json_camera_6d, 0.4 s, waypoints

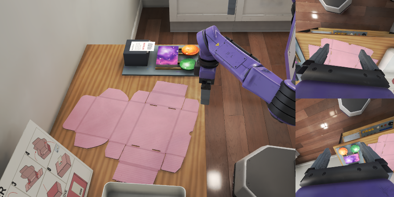R 348 -385 1376, 7 73 68, -23 68 -70, 94. L 207 -26 1166, 7 73 68, -24 68 -70, 94. Base. Camera 980, -7 -73 -68
{"right": {"position": [0.348, -0.385, 1.376], "rotation": [0.971, 0.108, -0.214, -0.230, 0.677, -0.699], "gripper": 0.094}, "left": {"position": [0.207, -0.026, 1.166], "rotation": [0.969, 0.116, -0.216, -0.236, 0.676, -0.698], "gripper": 0.094}, "base": [0.000, 0.000, 0.000]}

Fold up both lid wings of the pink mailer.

{"right": {"position": [0.348, -0.385, 1.376], "rotation": [0.971, 0.108, -0.214, -0.230, 0.677, -0.700], "gripper": 0.094}, "left": {"position": [0.207, -0.026, 1.166], "rotation": [0.969, 0.116, -0.217, -0.237, 0.676, -0.698], "gripper": 0.094}, "base": [0.016, 0.000, 0.037]}
